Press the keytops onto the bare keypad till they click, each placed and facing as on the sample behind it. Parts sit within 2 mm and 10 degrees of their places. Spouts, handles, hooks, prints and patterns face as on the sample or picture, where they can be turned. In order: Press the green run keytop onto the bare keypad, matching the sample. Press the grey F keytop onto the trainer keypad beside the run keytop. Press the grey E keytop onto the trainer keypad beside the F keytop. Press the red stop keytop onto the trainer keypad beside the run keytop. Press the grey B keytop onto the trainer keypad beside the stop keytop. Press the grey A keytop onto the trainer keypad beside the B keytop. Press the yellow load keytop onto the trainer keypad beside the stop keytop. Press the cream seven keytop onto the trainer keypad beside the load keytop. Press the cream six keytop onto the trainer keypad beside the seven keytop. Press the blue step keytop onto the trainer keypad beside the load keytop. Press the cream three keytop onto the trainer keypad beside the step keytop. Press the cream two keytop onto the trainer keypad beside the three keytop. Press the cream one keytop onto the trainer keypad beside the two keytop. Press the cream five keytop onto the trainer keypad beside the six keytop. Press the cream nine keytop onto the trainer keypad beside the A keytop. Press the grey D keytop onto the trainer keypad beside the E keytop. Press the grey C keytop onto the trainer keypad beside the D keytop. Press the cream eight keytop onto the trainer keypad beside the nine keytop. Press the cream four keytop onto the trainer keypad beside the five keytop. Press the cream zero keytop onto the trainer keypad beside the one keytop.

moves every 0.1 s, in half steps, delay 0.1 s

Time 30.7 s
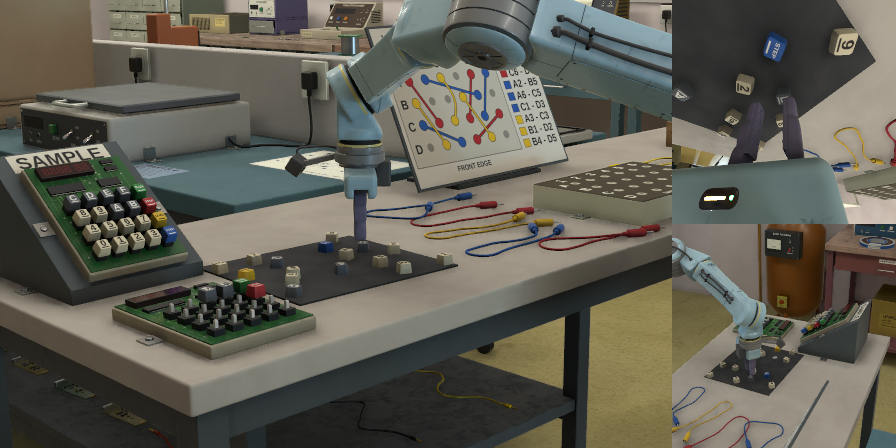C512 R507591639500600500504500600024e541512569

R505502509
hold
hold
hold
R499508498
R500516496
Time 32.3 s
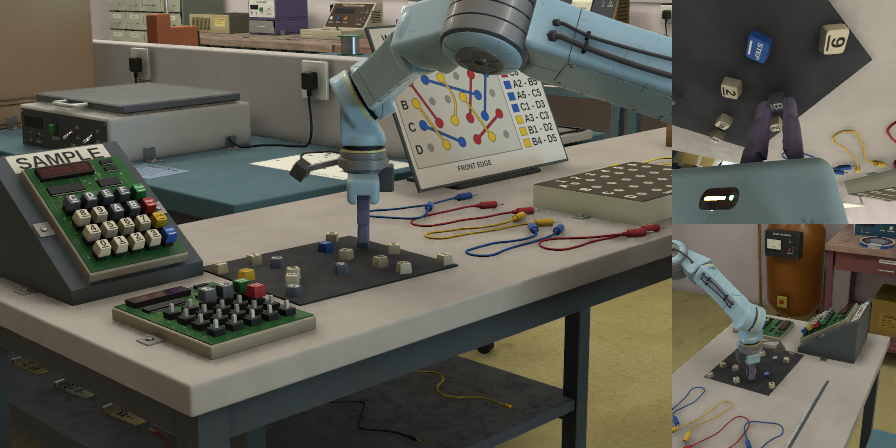C512 R507590639499600500504500600015e541512569

R465476432502480499500
R451482404502474499500e506494434
R447484392500470500500e507496431
R443486385500468500500
R443488385500468500500
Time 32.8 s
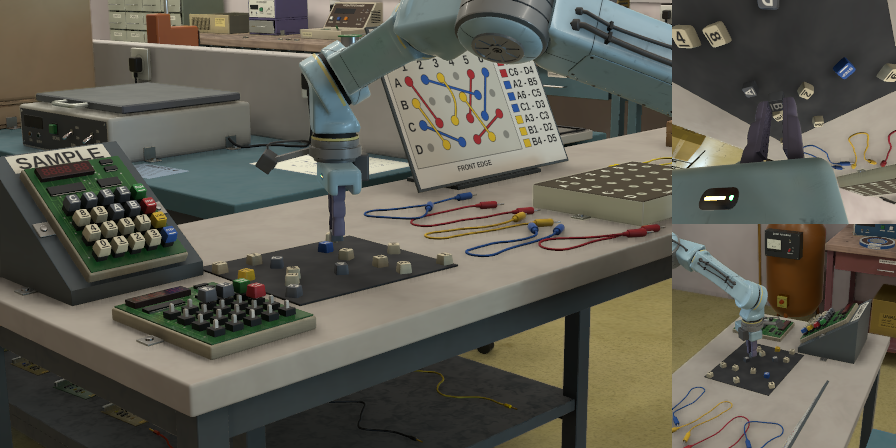C512 R495585617500600500483500598015e543509556

R443490385500468500500
R442490383498468501500
R443492385498468501500
R445492389500468500500
R445494389500470500500
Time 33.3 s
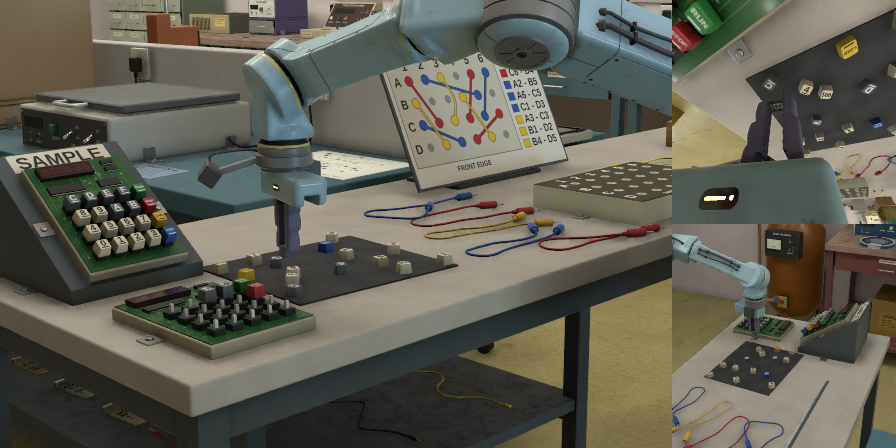C512 R478582582500600500451500587015e545511540

R448496394500472500500
R458504418500476500500
R469510439500482500500
R483512466498490501500
R493508486498496501500
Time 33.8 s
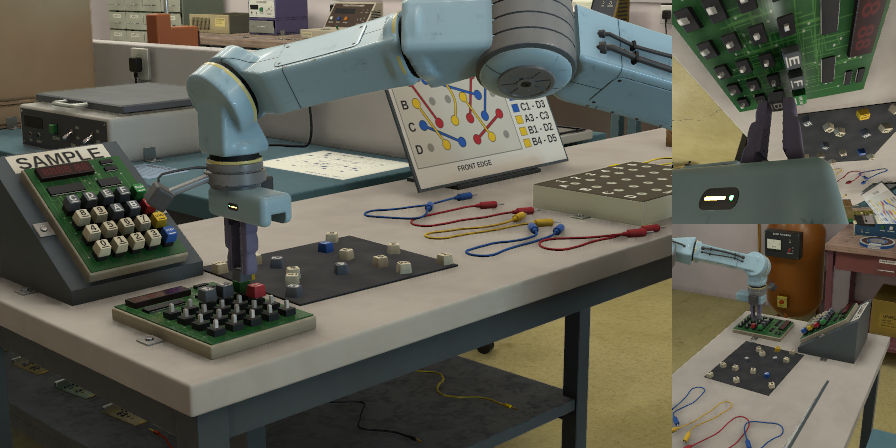C512 R467583562500600500435500576015e544517537

R498504496
hold
hold
R500510500
R499520498500498500500
R499522498
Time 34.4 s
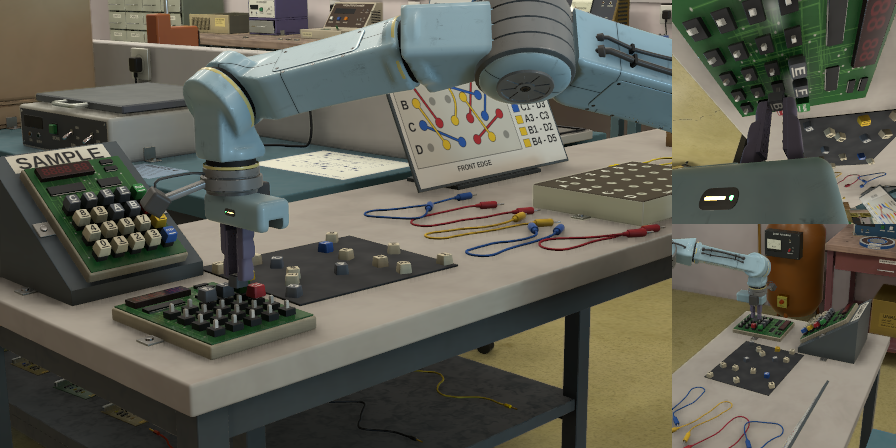C512 R467585561500600500434500576015e543519537

R500522500
R498532501
R495542498e493532495
R495550498e494536492
Re495528494
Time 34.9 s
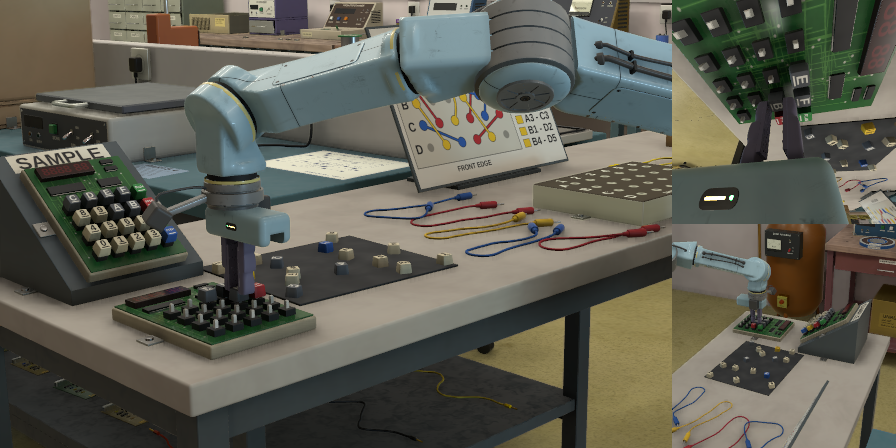C512 R467588561500600499434500575015e543521537

R497526499
R497502499
R497496499
hold
hold
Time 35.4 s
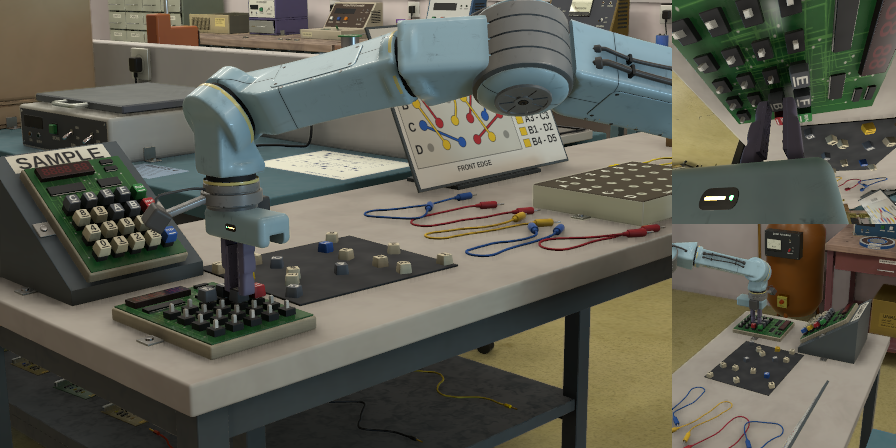C512 R467588561500600500434500575015e543521536

R497496499501500502510
R497496499501500502509
R497496499500500500500
R500498500
R501490502
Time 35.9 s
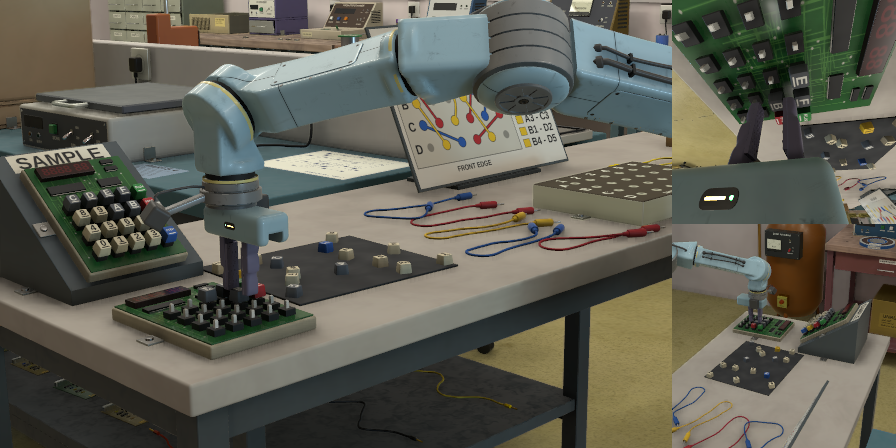C512 R466587561500600500434500575024e543521536

R500476500
R507472510500486500500
R518484527500458500500
R528494542501432502500
R534500550501416502500
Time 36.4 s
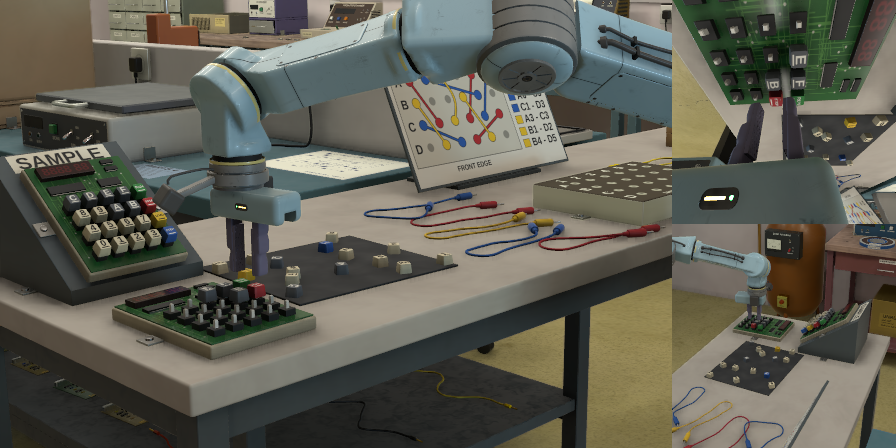C512 R470583567500600500415500552024e545513538

R538502552500408500500
R538504557502404499500
R538506557502406499500
R540508556500406500500
R540510556500406500500
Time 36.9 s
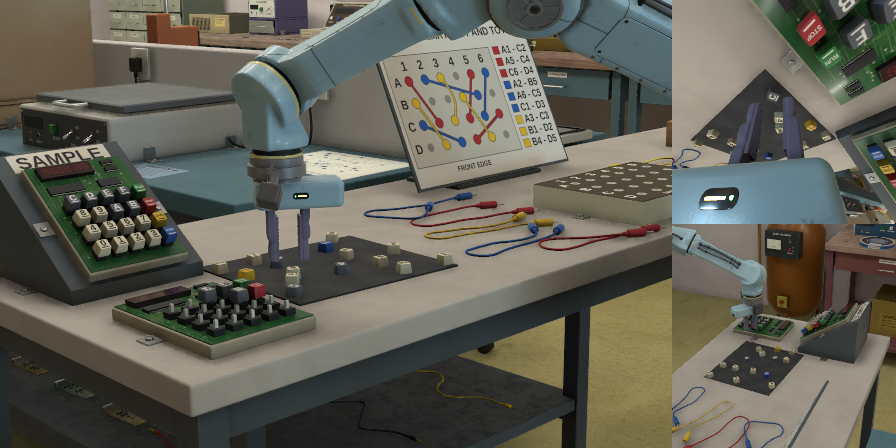C512 R481584581500600500406500467024e549499549

R541510558501404502500
R538512557503404501500
R538514557503404501500
R539516554500406500500
R539516554500410500500
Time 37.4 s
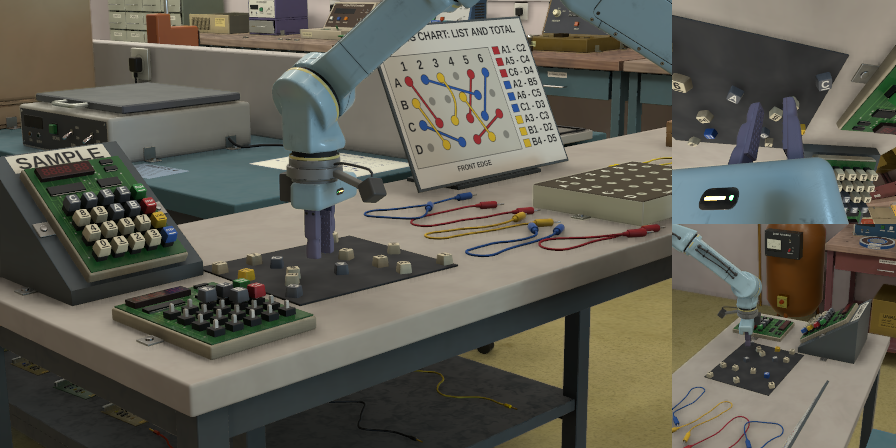C512 R492588597500600500469500405024e553490567

R534516548502422499500
R525514535502440499500
R516510523500460500500
R509506513500480500500
R502502504500492500500
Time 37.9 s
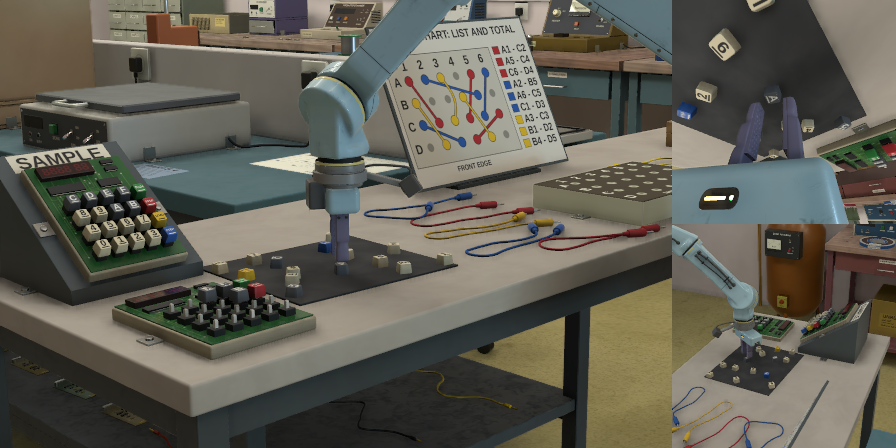C512 R498591605500600500518500402024e555487577

R500500500
hold
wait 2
R501508502
R501516502
R500516500
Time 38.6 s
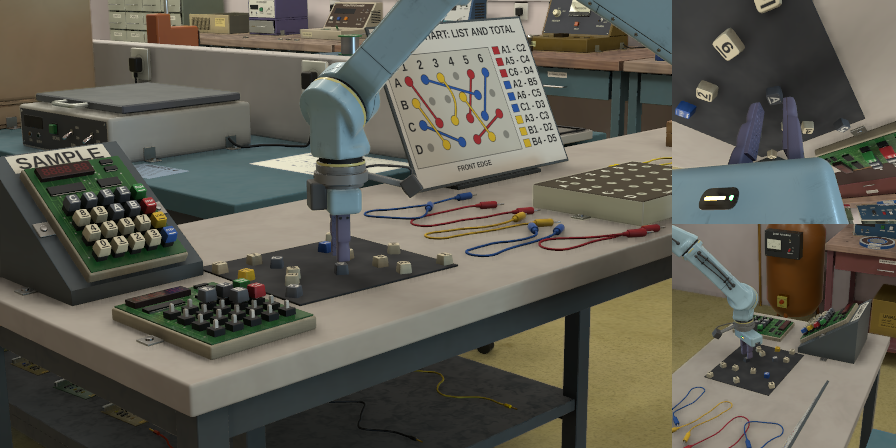C512 R499592605500600500520500402024e555488578

R500512500500500500476
hold
R499502503
hold
hold
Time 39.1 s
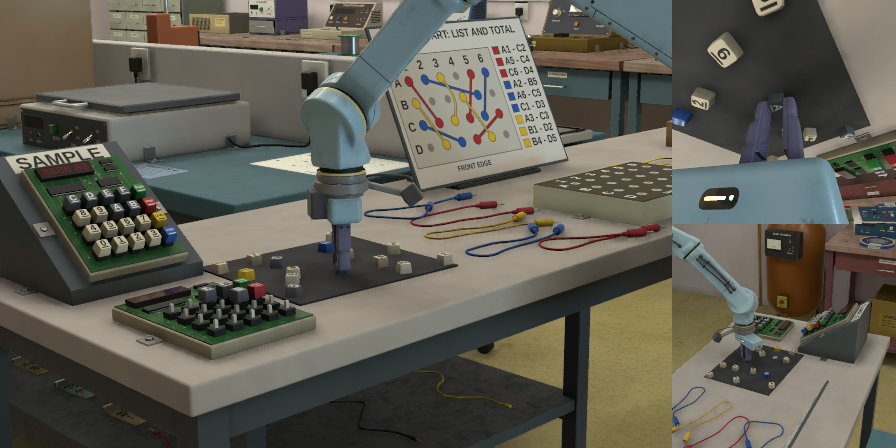C512 R498594606500600500520500402015e554489579

hold
hold
hold
R500478500e506490490
R498460496500504500500
R487462480500528500500
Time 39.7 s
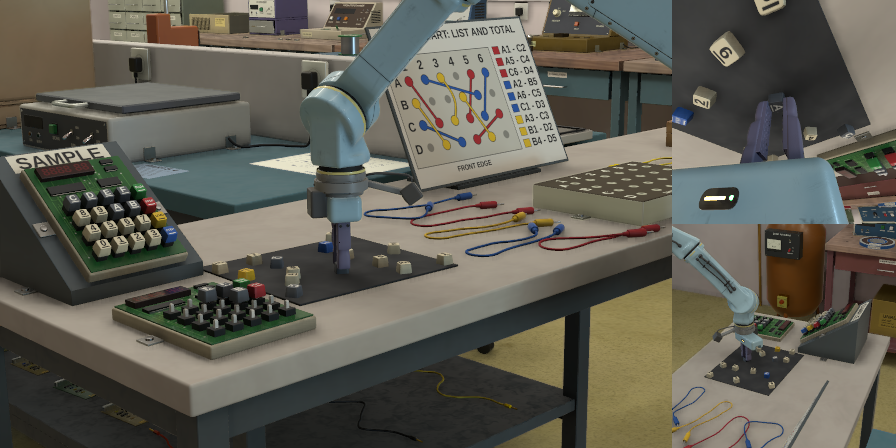C512 R498591606500600500519500402015e555487577

R473478464500556500500
R462486448500576500500
R456486441500588500500
R455486438499594498500
R455488438497596499500
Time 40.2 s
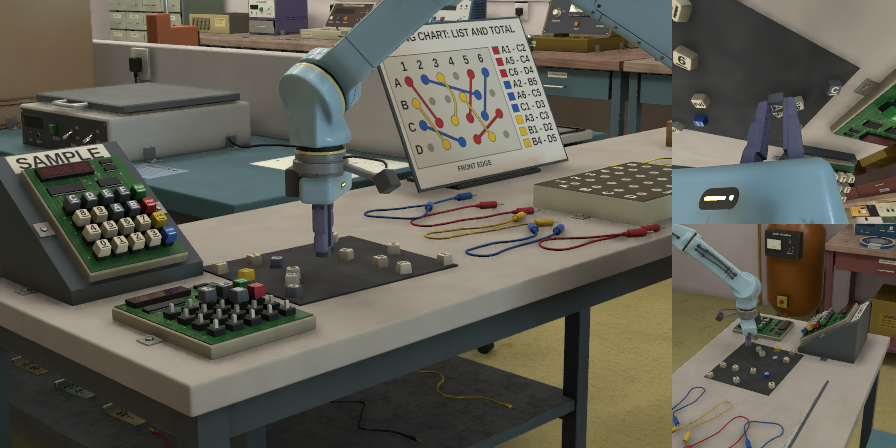C512 R489585594500600500456500410015e551492561

R455490438498594501500
R455490438500594500500
R454490436499596498500
R455488438500596500500
R456492440500594500500
